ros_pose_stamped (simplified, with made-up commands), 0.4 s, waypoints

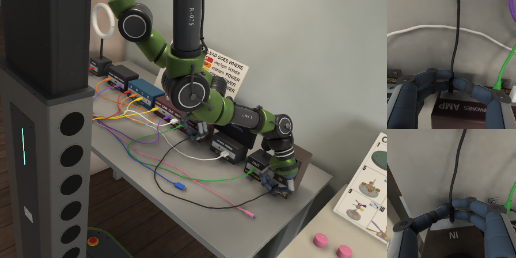R 428 -442 27, 9 8 -99, -2 100 7, 3, tips 0 -10 129, 12 9 131, -12 10 131. L 429 -74 27, 0 -7 -100, 3 100 -7, 3, tips 0 10 127, 12 -9 130, -12 -10 130. Base. Camera -512 -755 742, 70 51 -50, 66 -73 18
right_pose: {position: {x: 0.4277, y: -0.4425, z: 0.0274}, orientation: {x: -0.010, y: 0.998, z: 0.037, w: 0.048}}
right_gripper: {position: 0.0027}
right_thumb: {thumb_x: 0.0000, thumb_y: -0.0102, thumb_z: 0.1288}
right_index: {index_x: 0.0115, index_y: 0.0094, index_z: 0.1308}
right_middle: {middle_x: -0.0115, middle_y: 0.0099, middle_z: 0.1309}
left_pose: {position: {x: 0.4291, y: -0.0737, z: 0.0270}, orientation: {x: -0.014, y: -0.999, z: 0.033, w: 0.001}}
left_gripper: {position: 0.0026}
left_thumb: {thumb_x: 0.0000, thumb_y: 0.0103, thumb_z: 0.1273}
left_index: {index_x: 0.0115, index_y: -0.0088, index_z: 0.1299}
left_middle: {middle_x: -0.0115, middle_y: -0.0100, middle_z: 0.1303}
base: {forward: 0.0000, left: 0.0000, turn_left: 0.000}

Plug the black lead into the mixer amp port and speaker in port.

right_pose: {position: {x: 0.4392, y: -0.4428, z: 0.0297}, orientation: {x: -0.010, y: 0.998, z: 0.037, w: 0.048}}
right_gripper: {position: 0.0000}
right_thumb: {thumb_x: 0.0000, thumb_y: 0.0073, thumb_z: 0.1155}
right_index: {index_x: 0.0115, index_y: -0.0051, index_z: 0.1213}
right_middle: {middle_x: -0.0115, middle_y: -0.0054, middle_z: 0.1214}
left_pose: {position: {x: 0.4389, y: -0.0740, z: 0.0297}, orientation: {x: -0.014, y: -0.999, z: 0.033, w: 0.001}}
left_gripper: {position: 0.0000}
left_thumb: {thumb_x: 0.0000, thumb_y: -0.0052, thumb_z: 0.1161}
left_index: {index_x: 0.0115, index_y: 0.0039, index_z: 0.1220}
left_middle: {middle_x: -0.0115, middle_y: 0.0032, middle_z: 0.1221}
base: {forward: -0.0001, left: 0.0000, turn_left: 0.000}
